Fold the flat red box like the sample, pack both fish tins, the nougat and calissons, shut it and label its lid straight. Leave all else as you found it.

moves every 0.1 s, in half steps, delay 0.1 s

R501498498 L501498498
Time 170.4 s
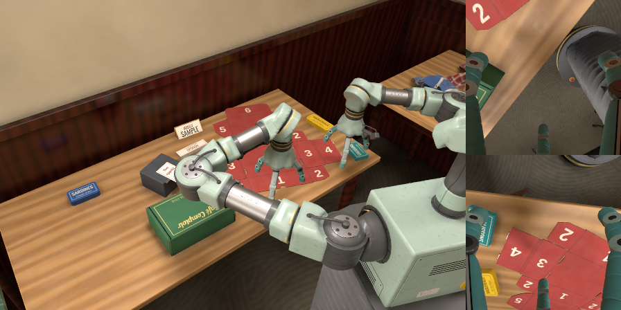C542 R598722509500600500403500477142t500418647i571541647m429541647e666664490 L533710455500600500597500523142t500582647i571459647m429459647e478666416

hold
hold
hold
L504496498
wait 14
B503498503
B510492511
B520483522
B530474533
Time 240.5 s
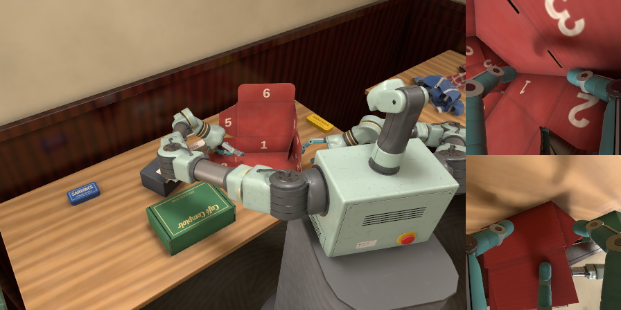C542 R567733506423563504449442436078t500449646i544525647m468523644e682702501 L502740531576564513435575512074t500543645i540477647m461476647e457687455

R463498503m478508503
R474498525502508494500m474509503
R474496549496514492500m471510503 Lm499500500
R472496565491522489500m468510502
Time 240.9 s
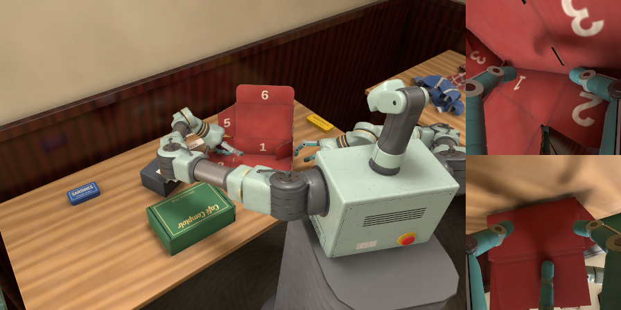C542 R561732505422561513448449432076t500449647i544525647m472525644e676705503 L501740531576564513435575512076t500546645i540477647m460476647e457687454

R468502567487530487500m465510501 L511526491496502499500t500526500
R468504551486532483500m462511501 L511528491t500524500
R467510533485530474500m458512500e425472539 Lt500523500
R467514517484526469500m456514500e414462543 Lt500522500m504497500
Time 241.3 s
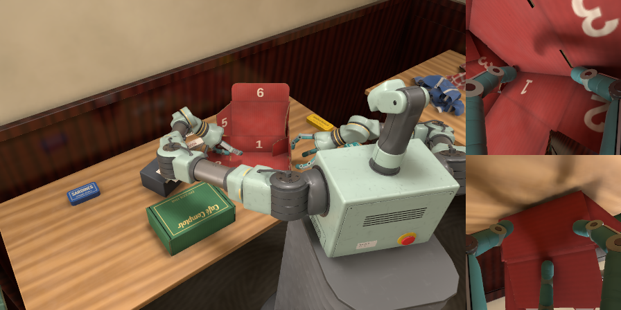C542 R559732514427566519437447442075t500449647i544525647m471522643e671704506 L501739531575564514434574512079t500548646i540477647m457479646e457687454

R467520509484522466500m455515498e410458542 Lt500521501
R468518507488516471500m456521498 Lt500520501m505496500
Rm459527497 Lt500519501
Rm463532497 Lt500518501m505495500
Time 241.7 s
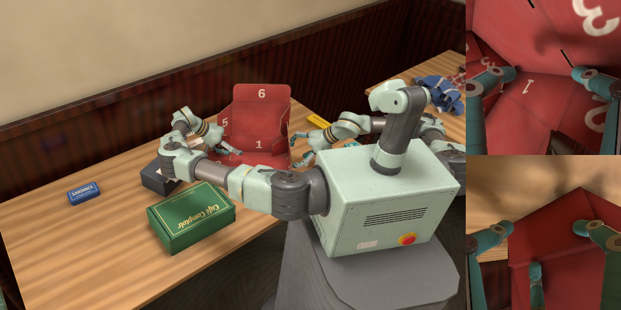C542 R558734515440577523423453456079t500449647i544524646m459507643e661699511 L501739532574565514433573513079t500548646i540477647m458479646e457686455

Ri500503500m466535497 Lt500518501
Rm470538497 Lt500517501m505495500
Rm473540497
Ri499504501m476542497 Lt500516502m506496500
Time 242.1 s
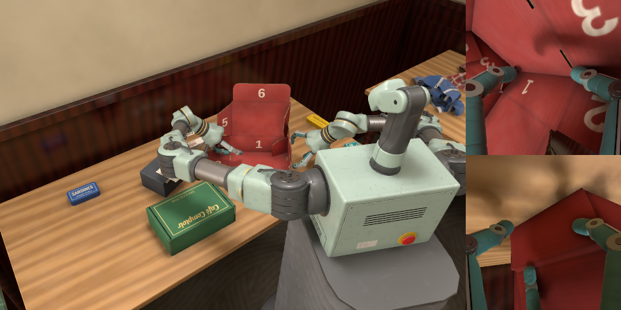C542 R558735516443579524420455460086t500449647i545523646m449505642e659698512 L500739532574566514433573512078t500547646i540477647m458478647e457686455

Ri498504501m478543497 Lm506496500
Rm481545497 Lt500515502m506496500
Ri498504501m482546497
Rm484548496 Lt500515501m506496500
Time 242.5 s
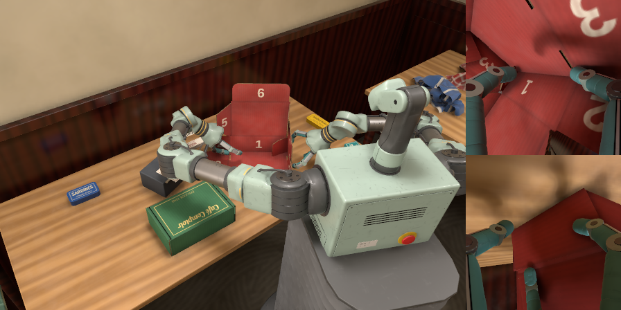C542 R558735516444579525420455461088t500449647i545524647m447507643e659698512 L500739532574565514433573512078t500546647i540477647m458477647e457686455

Ri498505500m485549496
Rm487551496 Lt500514501m507496500
R474504499i497505500m489553496 Lt500521500i505497500m501493500
R486504498m490554496 L516528487t500524499i507496500m498492500
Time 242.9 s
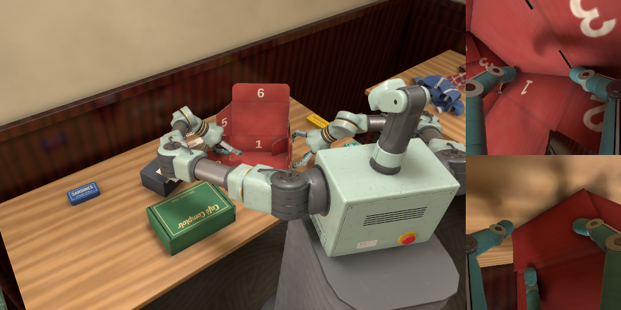C542 R558735516444579525420455461088t500449646i545524647m447507643e659698512 L500740532574565514433573512078t500546647i540477647m459476647e457686454

R496504499i497505500m492556495 L513528487t500525499m497491500
R510504498m493557495 L509528489t500526499m498492500
R521502497i500499500m495555494 L506528492t500527499m499494500
R531500494i501497500m496550493 L504526493t500521500i498501500m501500500
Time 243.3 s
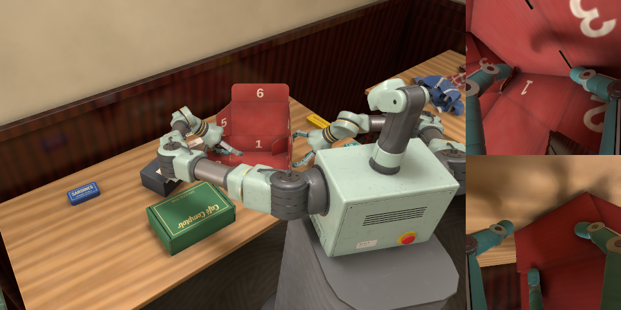C542 R560735516444579525420455461090t500449646i542529647m445515645e662698511 L500740532575565514434574512087t500546646i547473647m454471647e457687455

R535496493i502497500m495541492 L504526495493502499500t500509501i492504500m506507500
R540490487497490495500i501498500m492530491 L506526502484498497500t500506501i492505500m507509500
R549484479494490495500m492519493e546472492 L507524511473494495500t500511501i503498500m497502500
R556482471491490492500m497508497 L510518513463490495500t500517502
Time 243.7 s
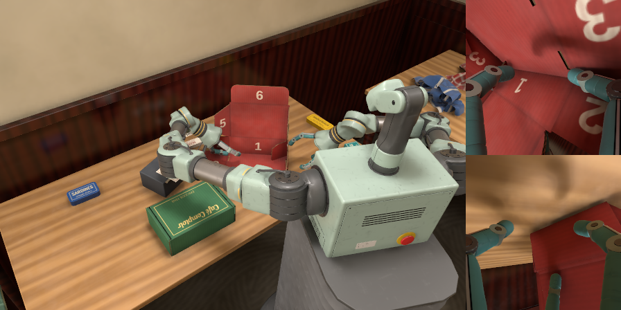C542 R566735515444580522420456459100t500449647i544526647m452554643e668697509 L498741531575566512433574509076t500542645i541476647m458474647e458686456

R564482467489492491500m505501499 L511516515460488495500t500522502
R565482466489494491500m509496501 L511516515460488495500t500525502
R564482467489494491500m511492502 L510516513460486495500t500527502
R561482468490494494500m510489503 L510518513461482496500t500530501
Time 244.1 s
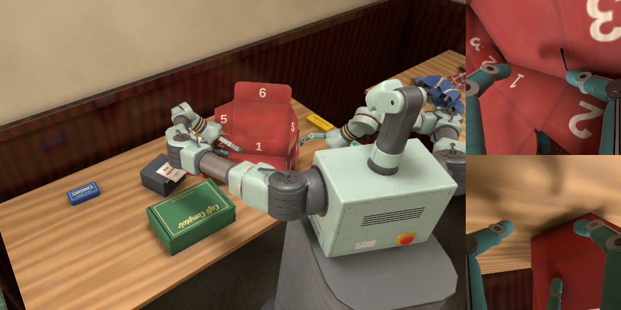C542 R576733510447583515421457458102t500449647i544526647m450555642e677692507 L498741534575566503435575489083t500541645i547473647m453473647e464686465

R560482469490494494500m505481503 L508522512466478497500t500531500
R560484466490494494500m502481503 L507526511467476499500t500533499
R560484466489494491500m500486502 L504528508467474499500t500534499
R560484466489494491500m499490501 L502530510467474499500t500535498
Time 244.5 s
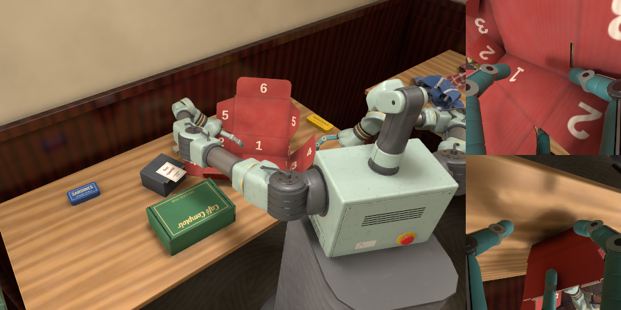C542 R587730504449586509420457457089t500449647i544526647m458536646e686689503 L499740537576565498438571466086t500545645i547473647m453473647e471685472

R554484470490494494500m498494500 L502532507470476498500t500536497
R536488478 L502532501480484499500
Lt500536496
R503496497498498499500 Lt500536496
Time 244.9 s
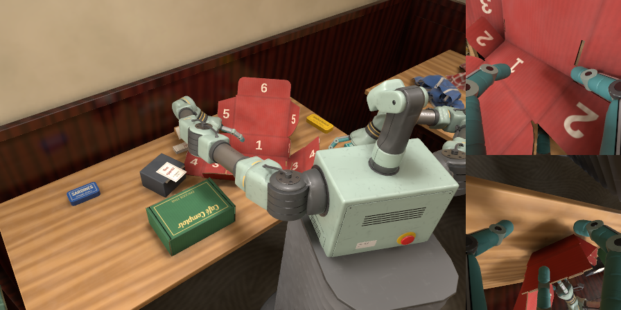C542 R596728499452588502420458457086t500449647i544526647m456526647e693685499 L499740540576565497444563446088t500548646i547473647m453473647e477686477

L502530488500498497500t500536496
Lt500536496
Lt500537496
hold
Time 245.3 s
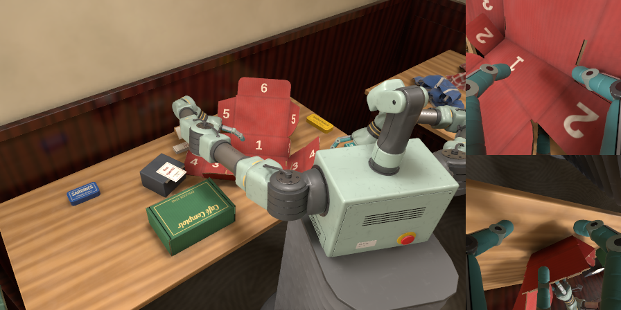C542 R597727499453588501420458457086t500449647i544526647m456526647e694685499 L499740540576565498445563445089t500549645i547473647m453473647e477686477

Lt500537495
Lt500537495
Lt500537495
R496500499 Lt500537495
Lt500538495
hold
R497498500
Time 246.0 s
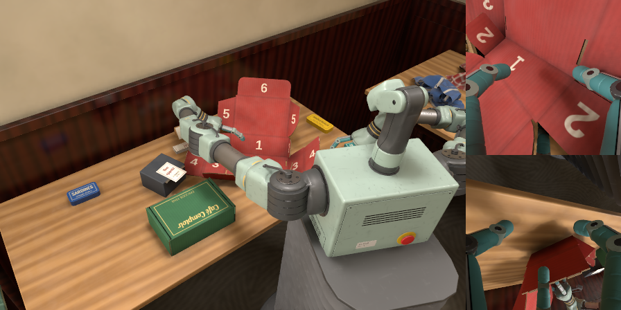C542 R597727499453588501420458457086t500449647i544526647m456526647e694685499 L499740540576565498445563445089t500550646i547473647m453473647e477686477

hold
hold
Lt500538494
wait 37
Lt500537495
hold
hold
hold
hold
R489484504498506496500t500505500i496497500m504497500
R481468507498510493500e470476527
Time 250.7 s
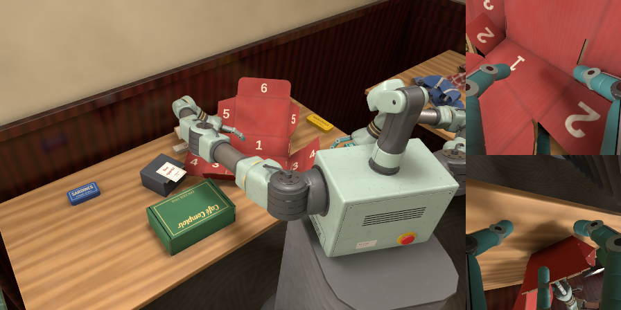C542 R597727499453588501420458457086t500449647i544526647m456526647e693685499 L499740540576565498445563445090t500550646i547473647m453473647e477686477

R470454511495516491500t500505500i496497500m504497500e454462540
R466452513493518489500t500505498i496498498m504498499
R462456515493522486500t500505497i496498497m504498498
R457462516492524485500t500505495i496498496m504498496
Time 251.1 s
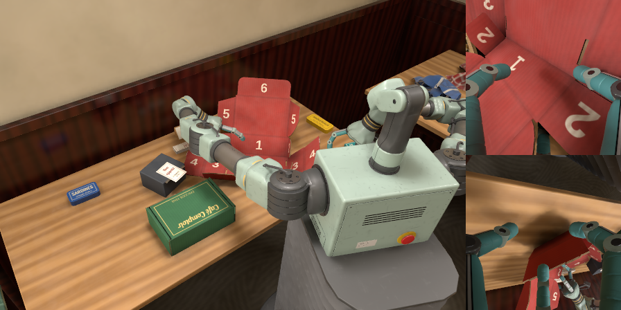C542 R593721501457590502415461466073t500457645i538522646m461522646e687680504 L499740540576565498445563445090t500550646i547473647m453473647e477685477

R453470518492526485500t500505494i495497494m505497494
R451478521492526485500t500505494i495497494m505497494
R451484521492526485500t500505494i496498494m504498494
R451486521490526484500i496498494m504498494
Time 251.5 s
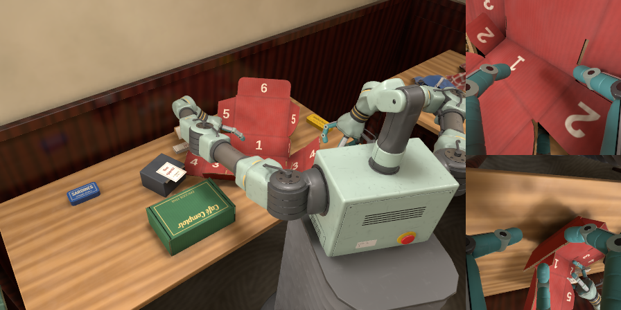C542 R585716504466594504408467481058t500463638i532518639m468519639e675675511 L499740540576565498445563445090t500550646i547473647m453473647e477685477

R453488518492526485500i496498494m504498494
R457490516493524486500i496498496m504498496
R468498513495518491500t500501498i496497498m504497498
R479510506498510493500t500503497i496497500m504498499
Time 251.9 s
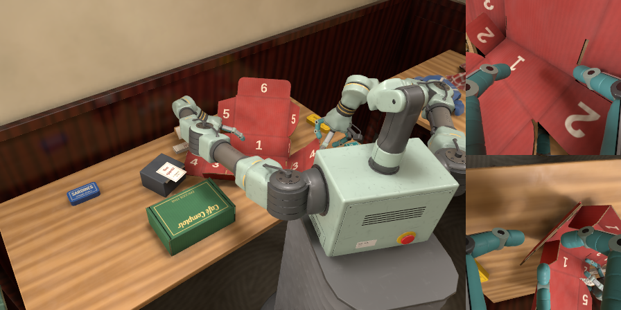C542 R578714508475597503403475496049t500466635i527516632m473516633e662670516 L499740540576565498445563445090t500550646i547473647m453473647e477685477

R487518503498504496500t500504498i496498500m504497500
R490522499500502497500t500504499i496498500m504498500
R489520501498504499500t500503500i496498500m504498500
R489520501t500502500i496498500m504498500
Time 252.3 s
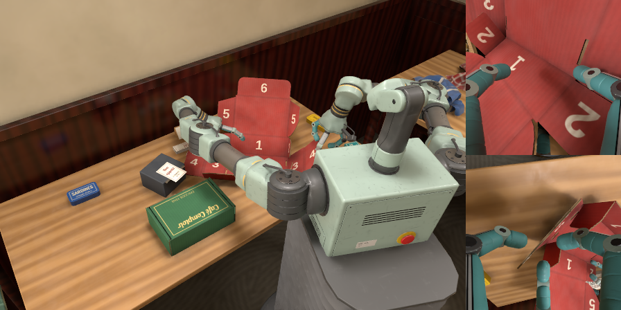C542 R576717508477597503403477499038t500470632i522513632m477513633e658671517 L499740540576565498445563445090t500550646i547473647m453473647e477685477

R489520501498504499500t500506500i496498500m504498500
R489522501500502497500i496498500m504497500
R489522501500502497500t500505500i496498500m504497500
R489520501500502497500t500504500i496498500m504497500
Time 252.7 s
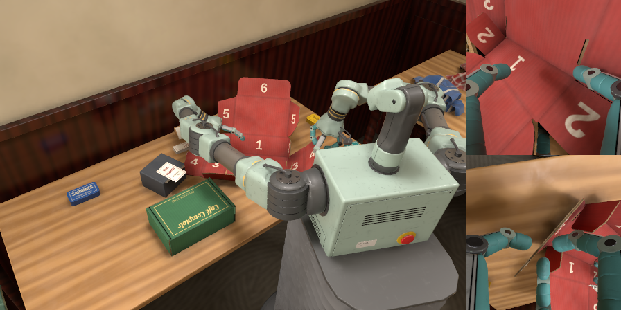C542 R575721508478598503402478501028t500476633i518510632m482510633e656673517 L499740540576565498445563445090t500550646i547473647m453473647e477685477

R489520501t500504500i496497500m504498500
R490518499498504499500t500504500i496497500m505498500
R493514499t500504500i496497500m505498500
Rt500504500i496498500m504497500
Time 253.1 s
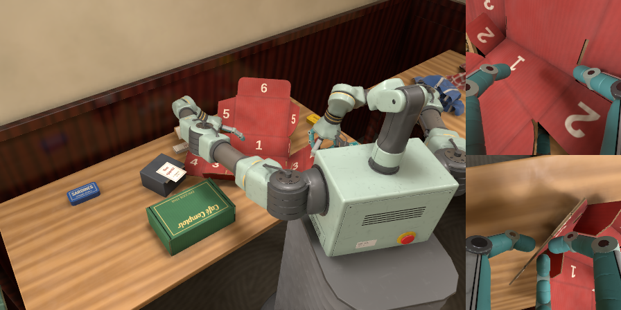C542 R573725509479598502402479503017t500481633i513507632m487508633e654675517 L499740540576565498445563445090t500550646i547473647m453473647e477685477

Rt500505500i496498500m504497500
Rt500505500i496498500m504497500
Rt500500499i496497500m505498500
Ri496497500m500500499 Lt500538494
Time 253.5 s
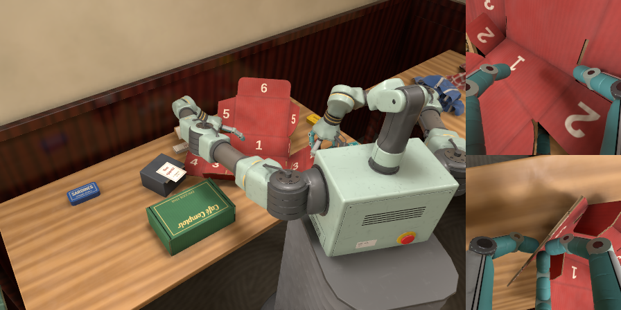C542 R573725509479598502402479504008t500485633i509506633m491505633e654676517 L499740540576565498445563445090t500550646i547473647m453473647e477685477

Rt500499499i495497499m499500499
Rt500504498i497497497m504497497
Rt500510495i491494491m512494492
Rt500514491i486491485m517491486
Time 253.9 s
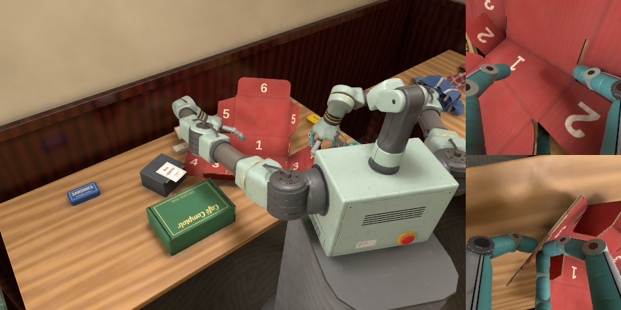C542 R573725509479598502402479504005t500484633i506504633m493504632e654676517 L499740540576564498445563445090t500550645i547473647m453473647e477685477

Rt500514491i485490485m517491486
hold
Rm516490486
hold
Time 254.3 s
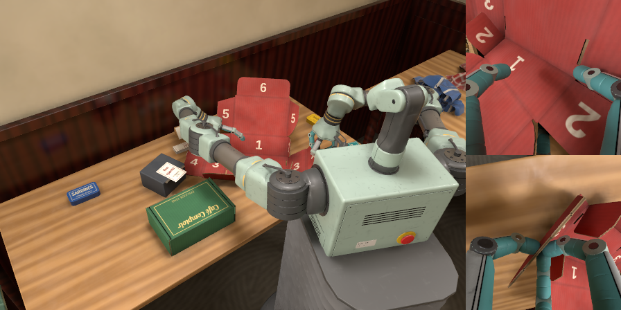C542 R573725509479598502402479504002t500487632i505504632m494504631e654676517 L499740540576564498445563444090t500550645i547473647m453473647e477685477

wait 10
Lt500537495
hold
hold
R490494499499500489500
R480490502497502479500
R472486502496502471500
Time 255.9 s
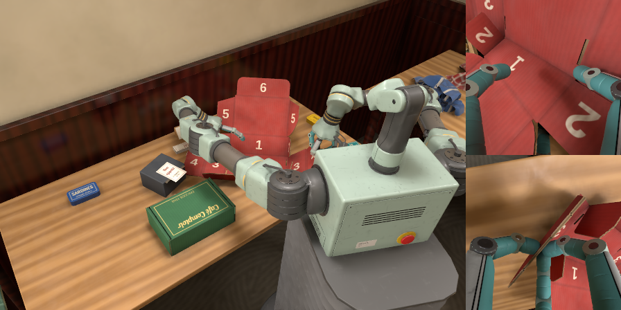C542 R572725509481598502402481504002t500487632i505504632m494504631e653676517 L499740540576565498445563444090t500550646i547473647m453473647e477685477

R469486503496504468500
R466488503497504466500
R461492503497504463500
R455498504497504463500
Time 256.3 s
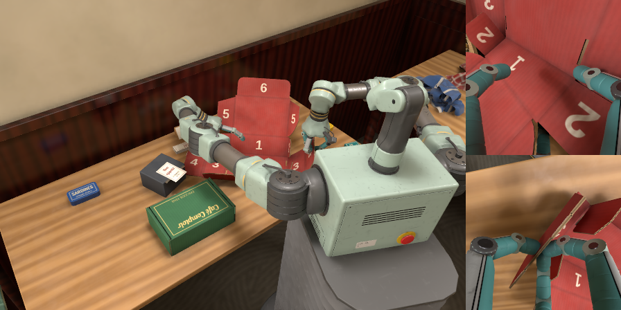C542 R568723509499600500400499506001t500487632i506504632m494503631e639668519 L499740540576564498446563444090t500550646i547473647m453473647e477685477

R452506504496504465500t500511493m517491485
R461518503496504471500
R472528502496502476500m516491486
R487538503500502484500
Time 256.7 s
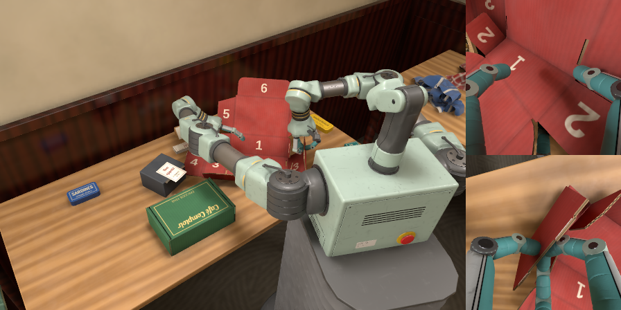C542 R561725510519598497402519508000t500488631i506503632m495503631e621662517 L499740540577564498446563444090t500550646i547473647m453473647e477685477

R497542500499500492500
R506542500
R510538498500498503500
R511536499
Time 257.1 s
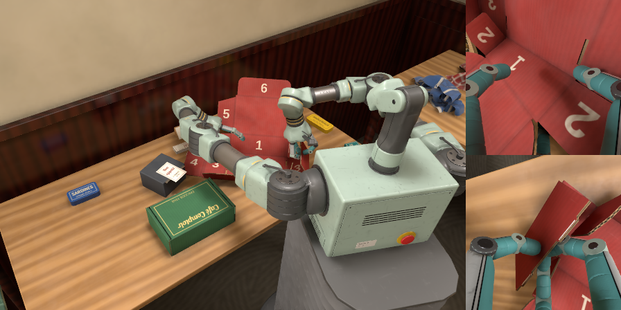C542 R561731510525597497404525509001t500488631i506504632m495503632e616664516 L499740540576564498446563444090t500550646i547473647m453473647e477685477

R511532499
R507524498m516490485
R503512500499500504500 Lt500538494
R500494500500500506500
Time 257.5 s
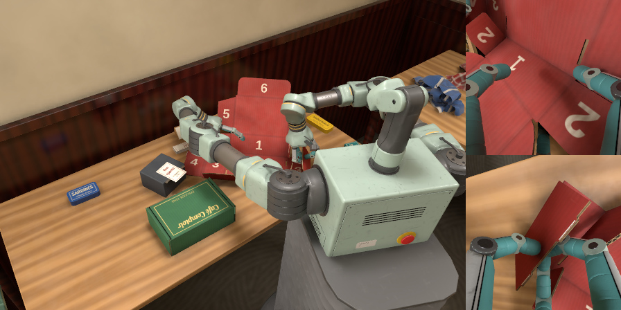C542 R563735510524597497403524509001t500488631i506503632m495503632e618668516 L499740540576564498445563444090t500550646i547473647m453473647e477685477

R498478499501500508500m516491485
R498468499502498510500
R498466499501498511500
R497474500
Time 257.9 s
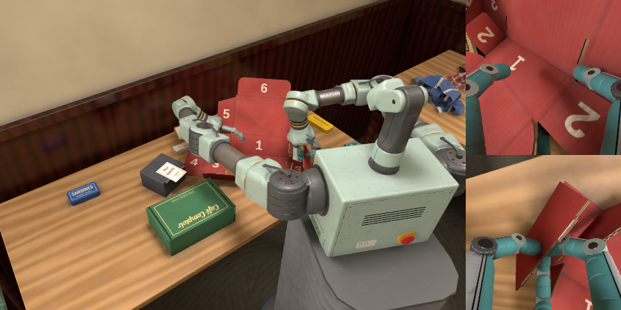C542 R564732510521598498403521509001t500488631i506503632m495503632e620667517 L499740540576564498446563444090t500550645i547473647m453473647e477685477

hold
hold
hold
hold
R500500500
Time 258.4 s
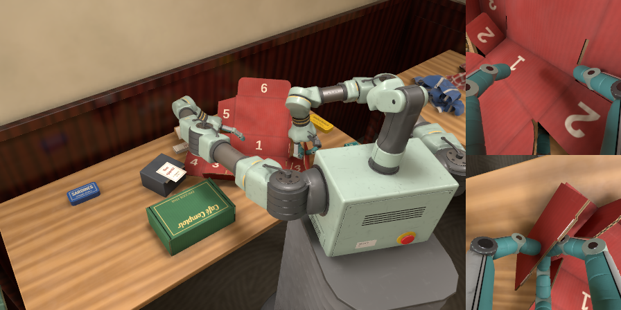C542 R563730510518598498402518509000t500488631i506503632m495503632e622666517 L499740540576564498446563444090t500550645i547473647m453473647e477685477

hold
hold
hold
hold
hold
hold
Lt500537495
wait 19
Lt500538494
hold
hold
R501498514500494503500 L496528492500494500500
R505496528500486506500 L497522495500488500500
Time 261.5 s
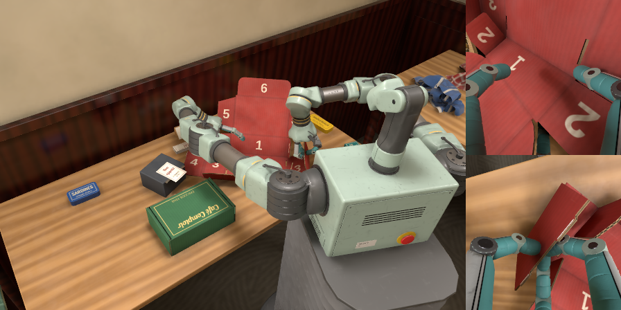C542 R564730510518598498402518509000t500488631i506503632m495503632e622666517 L499740540576564498446563444090t500550645i547473647m453473647e477685477

R510494547502480507500 L494522495500480500500
R512492557500476506500 L491524495501476498500
R513490568502474507500 L490524494501474498500t500535495
R512488576501472508500 L489524491501472498500t500534495
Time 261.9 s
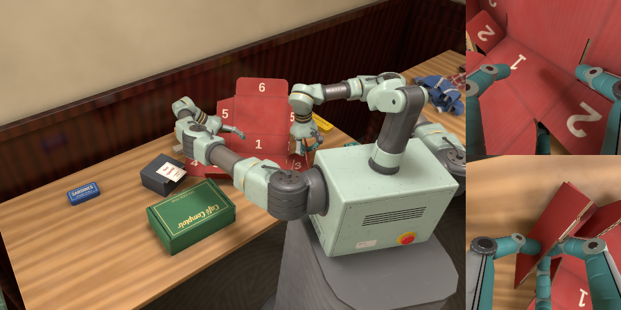C542 R565729515516599499401516500001t500487632i506503632m495503632e625664518 L499740541576565504450563440092t500553645i547473647m453473647e472685473

R511490580501470508500 L489526488500470500500
R508490580499470507500 L489526488500468500500t500533495
R504492579500470506500 L487526487497470500500
R501494574500470503500 L488526490498470499500t500532495
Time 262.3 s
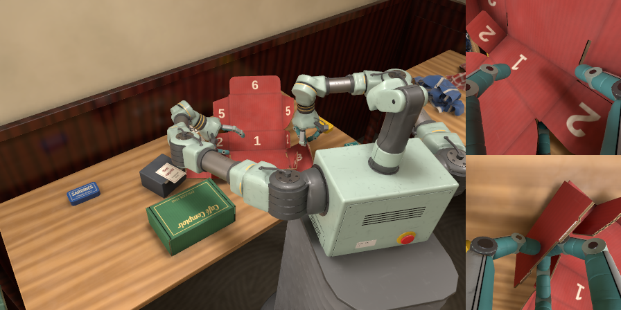C542 R567727528512599502402512484000t500487632i506503632m495503632e629662518 L498740542575564517461563433092t500553646i547473647m453473647e464686464

R499498567502472501500 L489526491500474500500
R495500559500476500500 L492526491502476501500t500531496
R494500550500480500500 L494526492502480501500m500499499
R494500542500482500500 L494526492502484501500t500530496
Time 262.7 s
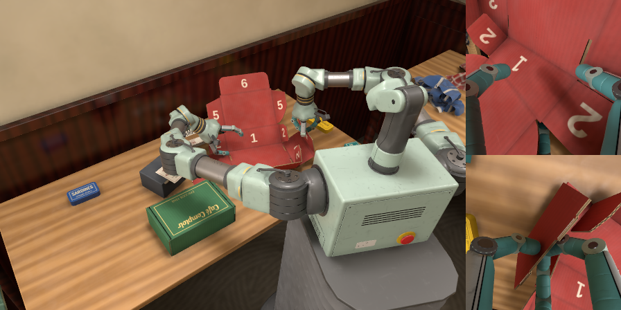C542 R566727539510599503406511468000t500487632i506503632m495502632e627660518 L496739542571564528473563427092t500554646i547473647m453473647e458686457

R497500529 L496526492502490501500t500529496
Lt500528496m499499500
Lt500527496
hold
